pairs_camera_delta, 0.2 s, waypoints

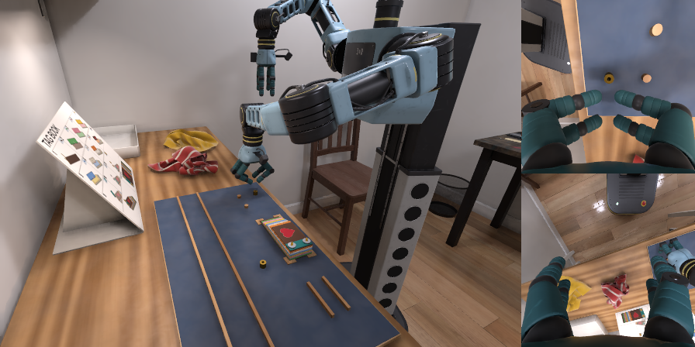R 16 -305 981, -2 90 43, 8 43 -90, 112, tips 19 -66 131, 19 66 131, -19 66 131, -19 -66 131. L -27 30 873, -2 90 43, -91 16 -39, 13, tips 19 15 109, 19 -15 109, -19 -15 109, -19 15 109. Base. Camera 440, 2 -90 -43

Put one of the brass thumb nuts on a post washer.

R: position x=+0 y=+0 z=+0 rotation rx=+0.0 ry=+0.0 rz=+0.1 | L: position x=+0 y=+1 z=-1 rotation rx=-0.1 ry=+0.1 rz=+0.1 grip=-1 thumb thumb_x=+0 thumb_y=+0 thumb_z=+0 index index_x=+0 index_y=+0 index_z=+0 middle middle_x=+0 middle_y=+1 middle_z=+0 ring ring_x=+0 ring_y=+0 ring_z=+0 | base forward=+0 left=+0 turn_left=+0.0
